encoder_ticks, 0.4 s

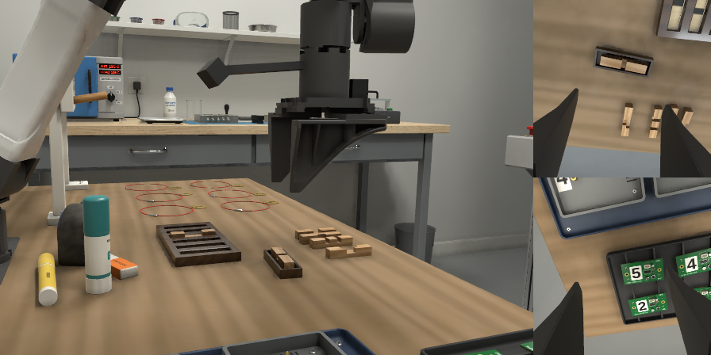R joints 0 28 72 83 89 0, 397 -297 915, -5 1 -100, 0 100 1, 75. L joints 19 30 70 80 89 13, 397 171 908, 0 -2 -100, 11 99 -2, 75. Camera 178 -355 993, 35 93 -15, 94 -35 2
2052,2364,2866,2997,3066,2049,75,2264,2385,2845,2957,3061,2192,75

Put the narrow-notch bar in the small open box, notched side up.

2052,2364,2866,2997,3066,2049,75,2264,2385,2841,2959,3061,2192,75
